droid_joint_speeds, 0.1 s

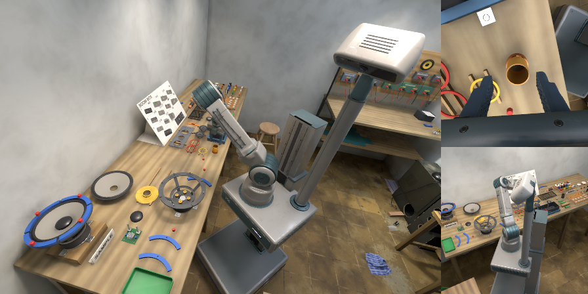R joints 55 46 -61 116 53 52 8, -20 -442 84, 0 0 -100, -45 89 0, 54. Torso joints 506. Base. Camera 630 359 848, -52 -60 -62, -80 59 10

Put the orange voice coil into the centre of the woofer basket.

[0.07, 0.07, 0.13, 0.07, 0.13, -0.13, -0.11, 0.51, -0.001, 0.000, 0.000, 0.00]
